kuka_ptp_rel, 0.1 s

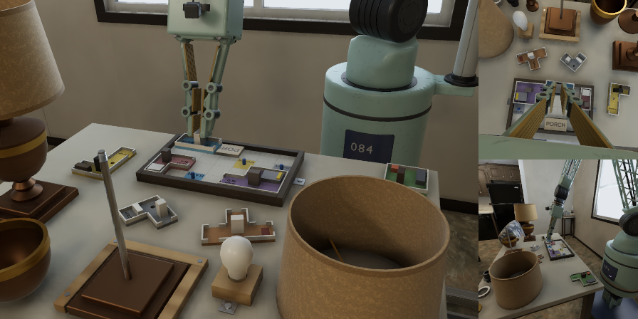R joints 38 19 137 51 15 -84, 522 -300 136, 32 1 -95, -4 -100 -2, 13. Torso joints 18. Camera 1207 38 492, -81 -31 -50, -34 94 -3

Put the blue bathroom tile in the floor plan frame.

PTP_REL {A1 1.17, A2 1.53, A3 -0.41, A4 3.69, A5 0.06, A6 -5.65}
GRIP(0.4)
